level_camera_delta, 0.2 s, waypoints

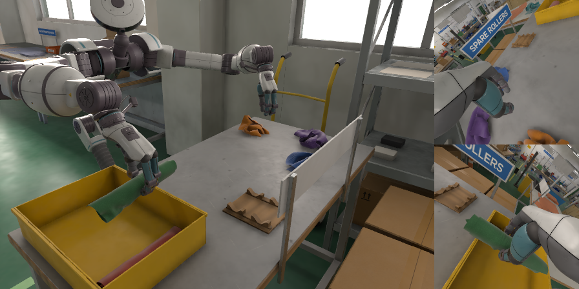R -195 447 715, 0 100 1, 76 1 -64, 34, tips 21 25 154, 31 79 155, 6 80 155. L 220 451 1346, 0 100 0, -28 0 96, 30, tips 21 -33 153, 29 -83 155, 6 -83 155. Base. Camera 1465, 0 42 91, 100 -1 0

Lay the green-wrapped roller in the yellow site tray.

R478499473500500500485t503533491i499479493m500489496 L500500501500500500501t500500500i500500500m500500500 B500500500
